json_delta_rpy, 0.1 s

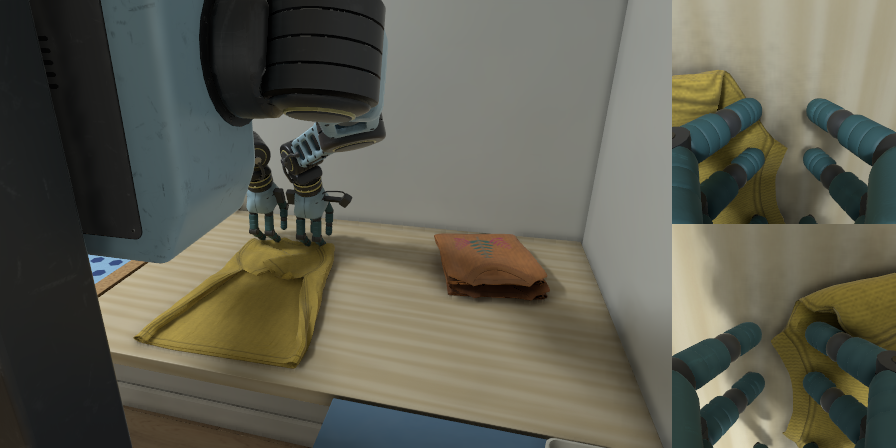R 637 -35 23, 34 -1 -94, -94 3 -34, 26, tips 19 -21 131, 19 21 131, -19 21 131, -19 -21 131. L 639 76 25, 35 -1 -94, 94 -2 35, 26, tips 19 21 131, 19 -21 131, -19 -21 131, -19 21 131. Base. Camera -325 -361 465, 89 26 -38, 27 -96 -2

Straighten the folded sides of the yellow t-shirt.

{"right": {"position": {"x": 1.2, "y": -0.1, "z": 0.3}, "grip": 0.24}, "left": {"position": {"x": 0.9, "y": 0.4, "z": 0.1}, "grip": 0.24}}
